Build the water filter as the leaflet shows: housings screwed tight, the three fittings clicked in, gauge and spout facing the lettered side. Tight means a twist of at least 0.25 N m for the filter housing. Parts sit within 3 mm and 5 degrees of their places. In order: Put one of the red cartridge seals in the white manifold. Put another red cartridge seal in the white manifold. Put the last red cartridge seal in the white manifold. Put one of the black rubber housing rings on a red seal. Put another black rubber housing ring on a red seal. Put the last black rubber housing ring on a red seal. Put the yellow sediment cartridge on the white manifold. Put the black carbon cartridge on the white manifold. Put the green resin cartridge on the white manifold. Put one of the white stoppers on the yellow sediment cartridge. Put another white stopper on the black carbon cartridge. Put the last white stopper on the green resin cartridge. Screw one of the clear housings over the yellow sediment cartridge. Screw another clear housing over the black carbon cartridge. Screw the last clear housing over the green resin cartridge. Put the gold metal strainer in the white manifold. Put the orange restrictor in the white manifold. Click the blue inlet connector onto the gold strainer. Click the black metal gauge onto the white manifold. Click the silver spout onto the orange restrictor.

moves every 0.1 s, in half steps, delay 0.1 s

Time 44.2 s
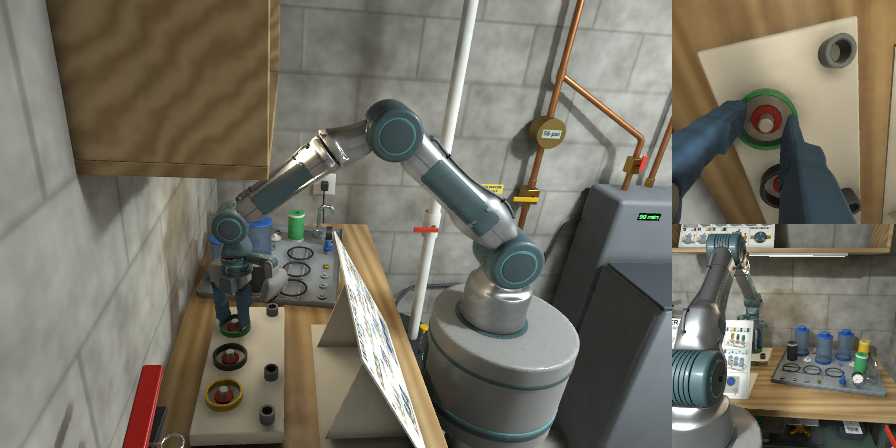C525 R456667464508600498592492462041e529550474

R508484508
R517472519499500498500
R535472544
R553480569497500497505
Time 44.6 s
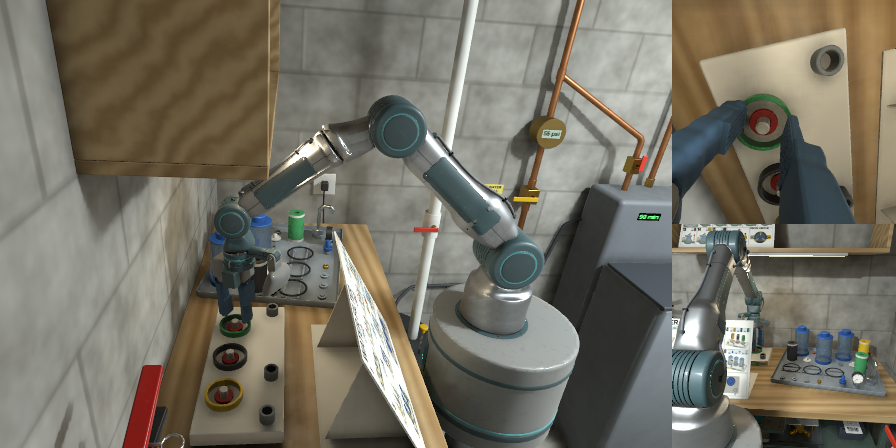C525 R459663469509600498592491462041e533547477

R565486584496500495500
R566492587497500493512
R569496588499500492500
R569498588500500494515
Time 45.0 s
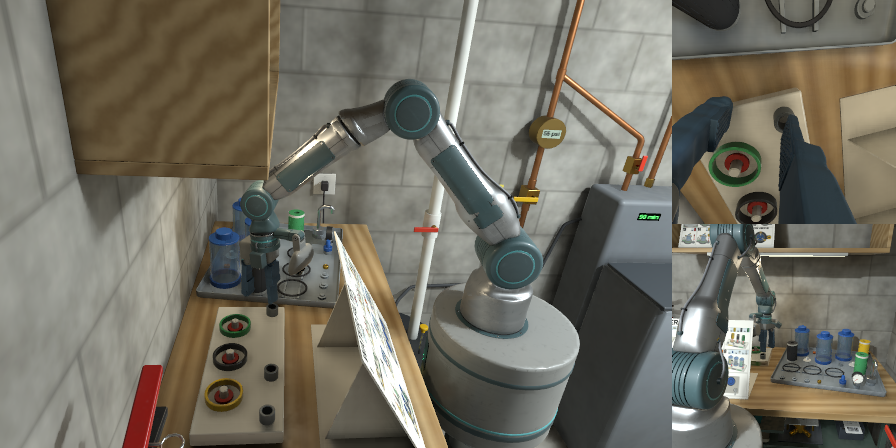C525 R473662488513599495591487462055e540540486

R568500591498500494500
R567504589498500494517
R560510588500500494500
R551516581500500494507
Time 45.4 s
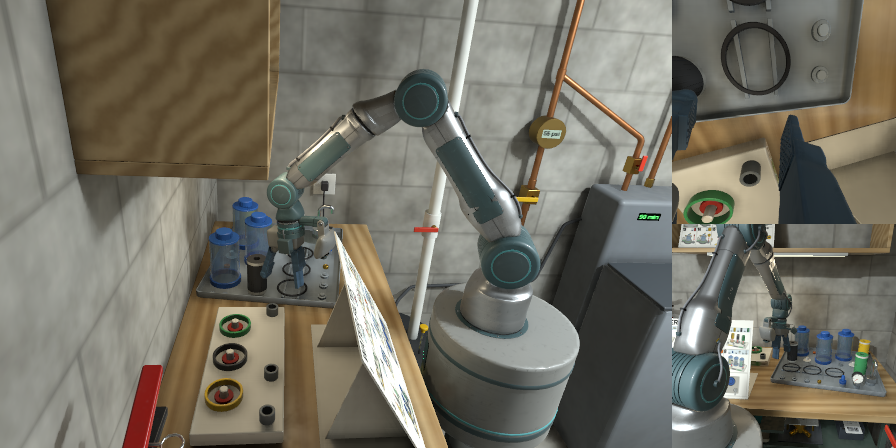C525 R487663507516598493591483462085e546537496

R528524556498500494500
R504526531
R496518510
hold
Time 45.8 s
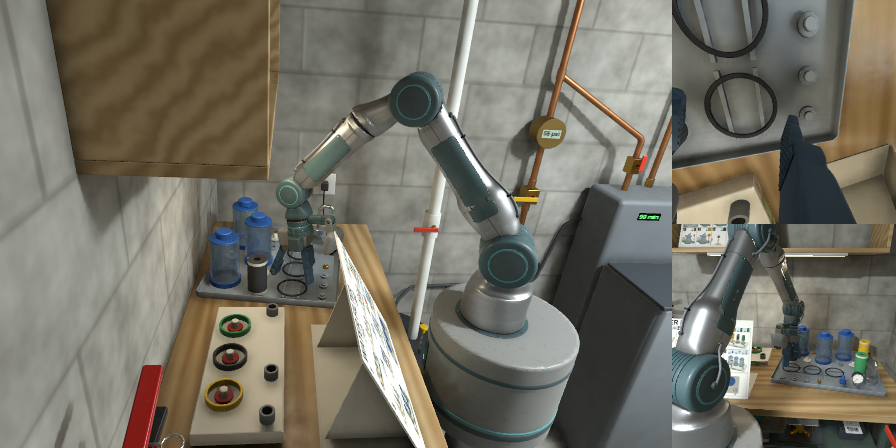C525 R489668515518598491590480462090e543539501

hold
hold
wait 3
R500498500
hold
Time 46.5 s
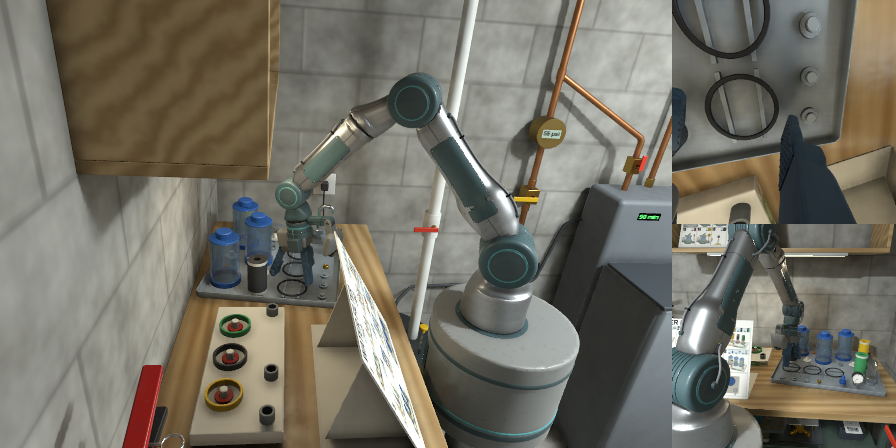C525 R489668515518598492590480462090e543539501

R502498499
hold
hold
R503508501500494500500
R506520504500488500500
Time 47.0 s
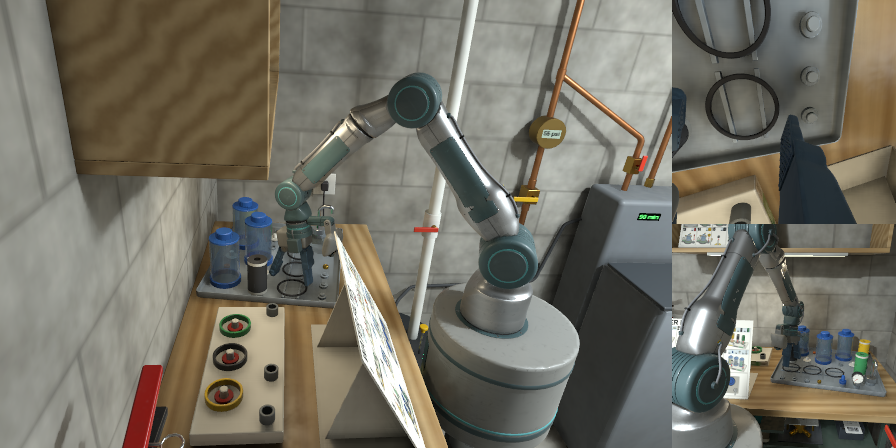C525 R489669515518598492591480464090e543540501

R506528504500488500500
R503528503502490499500
R501524502
R500516500
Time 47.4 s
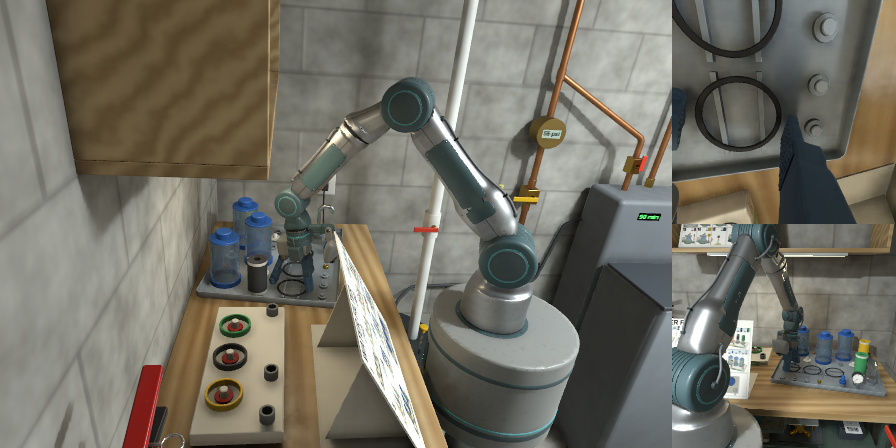C525 R490676516520598494593480470090e539543502

R500506500
R502500499
hold
R502498499500500500490
hold
